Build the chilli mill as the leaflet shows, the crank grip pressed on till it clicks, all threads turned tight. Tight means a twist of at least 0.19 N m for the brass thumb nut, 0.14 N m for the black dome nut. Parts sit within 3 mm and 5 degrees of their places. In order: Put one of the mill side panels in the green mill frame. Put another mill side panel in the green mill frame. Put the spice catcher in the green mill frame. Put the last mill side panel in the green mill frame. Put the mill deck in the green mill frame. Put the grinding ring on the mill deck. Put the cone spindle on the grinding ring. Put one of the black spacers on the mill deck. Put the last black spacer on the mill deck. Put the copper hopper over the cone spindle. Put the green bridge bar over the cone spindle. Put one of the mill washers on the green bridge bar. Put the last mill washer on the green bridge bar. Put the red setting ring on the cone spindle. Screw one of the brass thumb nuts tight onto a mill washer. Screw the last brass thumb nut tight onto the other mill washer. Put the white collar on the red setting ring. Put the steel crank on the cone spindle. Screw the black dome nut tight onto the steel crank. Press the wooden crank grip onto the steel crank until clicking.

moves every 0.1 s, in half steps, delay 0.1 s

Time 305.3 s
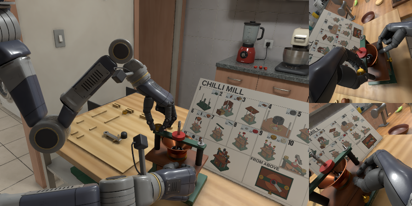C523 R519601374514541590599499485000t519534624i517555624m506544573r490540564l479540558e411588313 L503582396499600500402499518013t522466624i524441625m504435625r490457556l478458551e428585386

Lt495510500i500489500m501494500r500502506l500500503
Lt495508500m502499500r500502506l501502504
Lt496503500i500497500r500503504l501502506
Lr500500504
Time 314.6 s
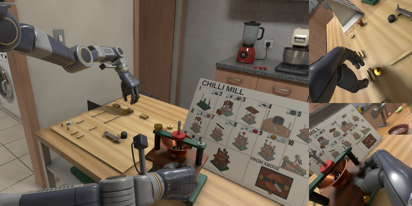C523 R519601374514541590599499485000t519534624i517555624m506544573r490540564l479540558e411588313 L469610507500600500424500565034t515477624i523429625m506429625r490460566l479461560e426549457

L501498497
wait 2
L499502494
L490518483
L479536473
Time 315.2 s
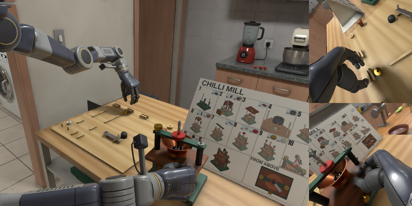C523 R519601374514541590599499485000t519534624i517555624m506544573r490540564l479540558e411588313 L468611506500600500424500565034t515477624i523429625m506429625r490460566l479461560e427550456

L479544473
L484542477t500495500i500504500m500505500
L492534486
L496526493t500495500i500504500m500505500
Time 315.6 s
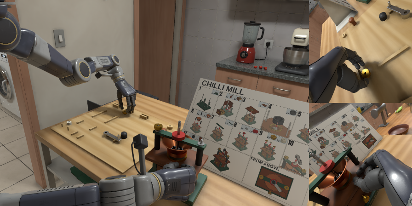C523 R519601374514541590599499485000t519534624i517555624m506544573r490540564l479540558e411588313 L464620501500600500424500565029t515475624i523431625m506431626r490460566l479461560e426560450

L499512498t500495500i500505500m500506500
Lm500505500
Lt499496500i500505500m500506500
Lt499501500i500505500m500501499
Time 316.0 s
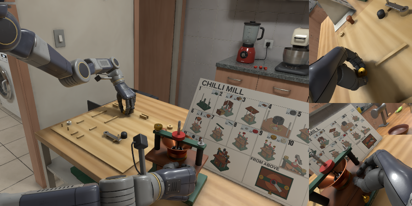C523 R519601374514541590599499485000t519534624i517555624m506544573r490540564l479540558e411588313 L464623501500600500424500565020t516471625i523435625m506436626r490460566l479461560e425561450

Li500503500m500500499
L499500498t501492498i500501499m500504498l500500499
Lt502485496i499502499m500506498r500500497l500500497
Ll501500497
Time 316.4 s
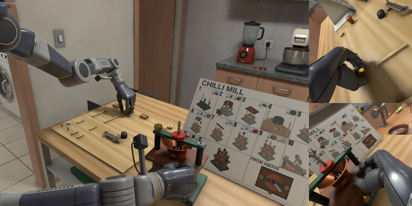C523 R519601374514541590599499485000t519534624i517555624m506544573r490540564l479540558e411588313 L464623501500600500424500565019t515472625i524438626m506438625r490460566l479461560e425561450

Lt501489497i499504499r500500497
Lm500506498r500500497l501499498
Li499506499l501500498
Lr500500497l500500498
L501496497503498501500r500500497l500500498
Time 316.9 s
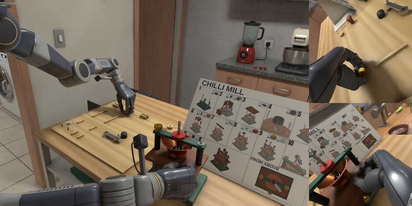C523 R519601374514541590599499485000t519534624i517555624m506544573r490540564l479540558e411588313 L464623501500600500424500565017t516470624i523437626m507438625r490460561l479460555e425561450

L504476495503494501500
L508456486500490500500i500505498r500499497l500499498e519518474
L520454467500482500500
L530462449500474500500
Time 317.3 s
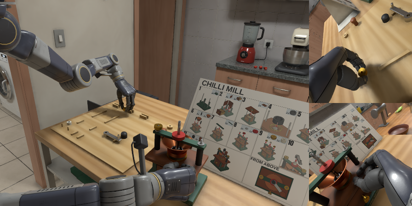C523 R519601374514541590599499485000t519534624i517555624m506544573r490540564l479540558e411588313 L465616499500600501420500560017t516470624i524437626m507438625r490459558l479460553e427564446

L535466434500468500500t500489497i499505498m499507497r500499499l500499499
L538466428500466500500t500487497i498506498m499508497
L541466425500464500500t500486496i498507498r499499499l500499499
L542466427499464498500r499499499
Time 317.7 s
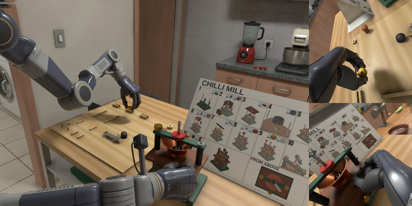C523 R519601374514541590599499485000t519534624i517555624m506544573r490540564l479540558e411588313 L473609485500600501408499538017t516470624i524437625m506438625r490458557l478459552e432575430

L542466427499464498500
L542466427498466501500r500499500
L542468427498466501500
L542468427499464498500
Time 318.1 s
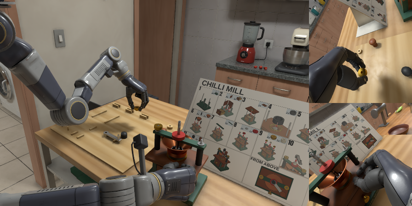C523 R519601374514541590599499485000t519534624i517555624m506544573r490540564l479540558e411588313 L482601469500600501401500512017t516470624i523437625m506438625r490458556l478458551e432582413

L541466425499464498500e490516442
L541466425500464500500e494510448
L542468427500464500500
L542468427498466501500
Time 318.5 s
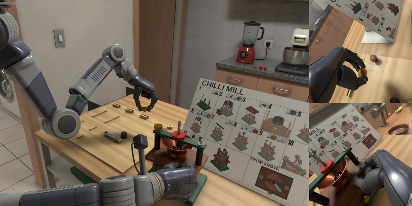C523 R519601374514541590599499485000t519534624i517555624m506544573r490540564l479540558e411588313 L492594452500600501401500484017t516470624i523437625m506438625r490457556l478458551e429585401

L542468427498466501500
L542466427499464498500
L542466427499464498500
L542468427500464500500
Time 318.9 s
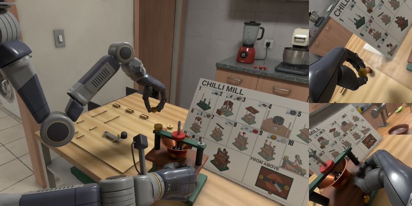C523 R519601374514541590599499485000t519534624i517555624m506544573r490540564l479540558e411588313 L501587436500600501409501459017t516470624i523437625m506438625r490457556l478458551e429585393

L544468426498464501500
L544468426498464501500
L542468427500464500500
L540468428500466500500
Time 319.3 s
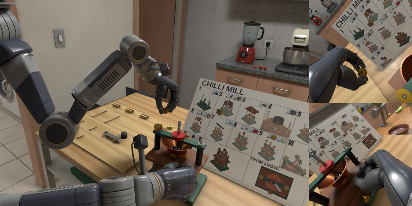C523 R519601374514541590599499485000t519534624i517555624m506544573r490540564l479540558e411588313 L510580420500600501424500435017t516470624i523437625m506438625r490457556l478458551e435581386

L540468428500466500500
L542468427500464500500
L542466427500464500500
L542466427500464500500
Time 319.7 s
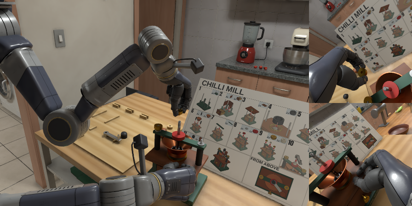C523 R519601374514541590599499485000t519534624i517555624m506544573r490540564l479540558e411588313 L519573406500600501441501419016t516470624i523437625m506438625r490457556l478458551e444573377

L540470428500464500500
L538474432497466499500
L534486444497468499500
L527502455500468500500
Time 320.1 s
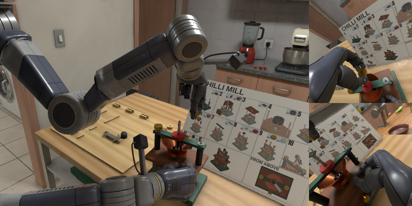C523 R519601374514541590599499485000t519534624i517555624m506544573r490540564l479540558e411588313 L529566388500600501468500405016t516470624i523437625m506438625r490457556l478458551e454559369

L520524464500472500500
L515540472499478498500
L508546483499484498500
L503542493499490498500
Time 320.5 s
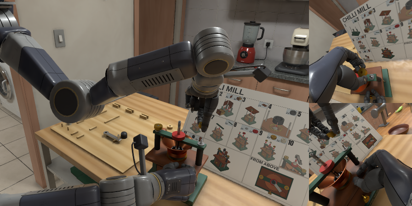C523 R519601374514541590599499485000t519534624i517555624m506544573r490540564l479540558e411588313 L533572381500600501487501401016t516470624i523437625m506438625r490457556l478458551e457550366

L502526499
L500508500498498501500
hold
L498500501500500500500
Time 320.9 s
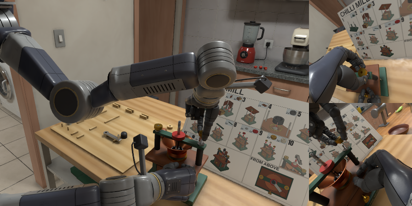C523 R519601374514541590599499485000t519534624i517555624m506544573r490540564l479540558e411588313 L533577380500600501491501400016t516470624i523437625m506438625r490457556l478458551e457551366

hold
hold
L499502503
L498506504501500502500t499486496m500508496
L495508503
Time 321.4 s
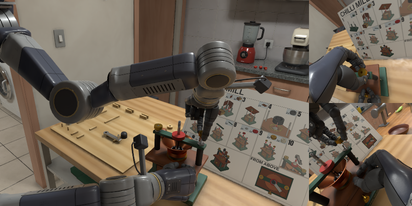C523 R519601374514541590599499485000t519534624i517555624m506544573r490540564l479540558e411588313 L533577380500600501491501400016t516470624i523437625m506438625r490457556l478458551e457551366

L497508502
L498508501
L498508501
L498508501
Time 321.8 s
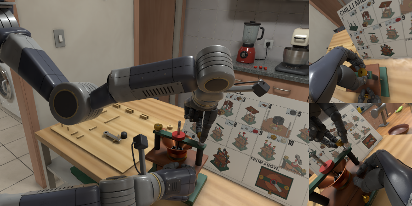C523 R519601374514541590599499485000t519534624i517555624m506544573r490540564l479540558e411588313 L533579381499600501491501400016t515470624i523438625m506438625r490457556l478458551e457552366

L498508501
hold
hold
hold
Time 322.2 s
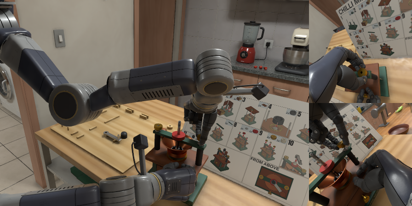C523 R519601374514541590599499485000t519534624i517555624m506544573r490540564l479540558e411588313 L533580381499600501491501400016t515470624i523438625m506439625r490457556l478458551e456553366

L499504503
L499506503497500499500
L498508501t501486496m500508497
L498506501499506498500
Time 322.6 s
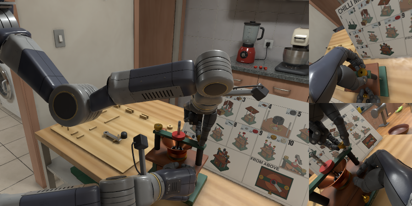C523 R519601374514541590599499485000t519534624i517555624m506544573r490540564l479540558e411588313 L533581381499600500491500400016t515470624i523438625m506439625r490457556l478458551e456553366

L498504501499544498500e470544497
L500502500500584500500
L500502500500600500500
L500502500500604500500
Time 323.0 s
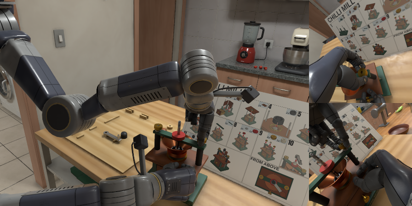C523 R519601374514541590599499485000t519534624i517555624m506544573r490540564l479540558e411588313 L533581381500600499460499408016t516470625i523438625m506439625r490457556l478458551e450562366

L497502499501604497500
L497502499501604497500
L499502498500604500500
L499502498500604500500
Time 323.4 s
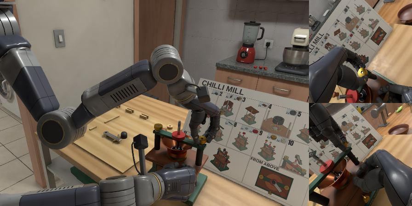C523 R519601374514541590599499485000t519534624i517555624m506544573r490540564l479540558e411588313 L533582380500600500411500455016t516470624i523437625m506439625r490457556l478458551e443573374

L497502499499604498500
L497502499499604498500
L497502499500604500500e543468535
L497502499500604500500
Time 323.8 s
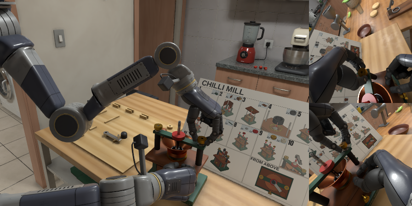C523 R519601374514541590599499485000t519534624i517555624m506544573r490540564l479540558e411588313 L533582380500600500405500532016t516470624i523437625m506439625r490457556l478458551e447572383

L497502499500604500500
L497502499500604500500
L497500499500596500500
L497500499500586500500
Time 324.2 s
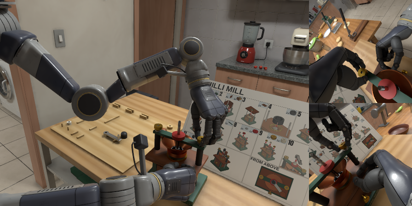C523 R519601374514541590599499485000t519534624i517555624m506544573r490540564l479540558e411588313 L532582380500600500465500594016t515470624i523438625m506439625r490457556l478458551e459560392

L497500499498564501500
L496500500498530501500
hold
hold
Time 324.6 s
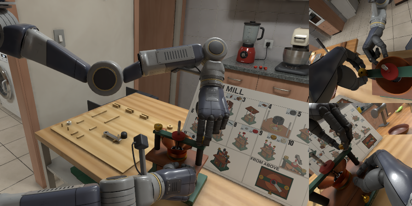C523 R519601374514541590599499485000t519534624i517554624m506544573r490540564l479540558e410588313 L532582380500600499511501599016t515470624i523438625m506439625r490457556l478458551e466546397

L497502499503498501500t501489497i500504499m500506498
L500502500503490501500t500496499i500501499m500502499
L500502500501462502500t500501500i500499500m500499500
L500502500500432500500t500502500i499498500m500498500
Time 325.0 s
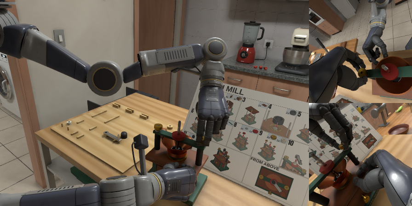C523 R519601374514541590599499485000t519534624i517555624m506544573r490540564l479540558e410588313 L532582380500600499510501599017t515470624i524438625m506439625r490457556l478458551e466547397

L500500500500414500500t501503500i500497500m500497500e453580461
L500500500501404502500i500497500
L500500500501396502500
L500500500500394500500
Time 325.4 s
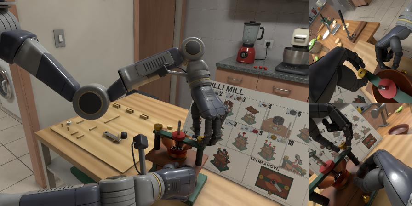C523 R519601374514541590599499485000t519534624i517555624m506544573r490540564l479540558e410588313 L532582380500600499458500591023t514473625i523435625m507436625r490457556l478458551e456563390

L500500500500394500500m500499500r500501502l501502502
L500500500500394500500t500499500m500498500r500502506l500501503e458528455
L502500499501394502500l500502506
L502500499501394502500
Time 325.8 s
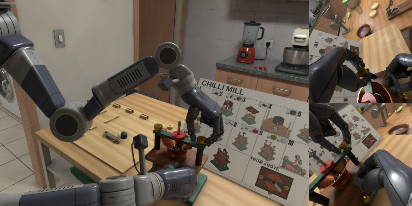C523 R519601374514541590599499485000t519534624i517555624m506544573r490540564l479540558e411588313 L532582381500600499403500523025t515474625i523434625m507434625r490459559l478460553e445573381

L500500500501394502500r500500503l500500503
L500500500501394502500i500499500l501500502
L502500499501394502500t500495500i500504500m500505500r500500504l501501502
L502500499501394502500l501501502
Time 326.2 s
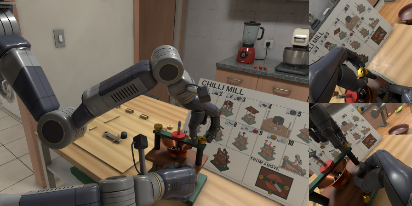C523 R519601374514541590599499485000t519534624i517555624m506544573r490540564l479540558e411588313 L532582381500600499417499445025t515473625i523434625m507433625r490459564l478460558e444571372

L500498500503416501500
L500498500503460501500t501495499i500499500m500500499r500500499
L499500503500512500500t502491497i500501499m500502498r500500497l500499498
L499500503498562501500l501500497
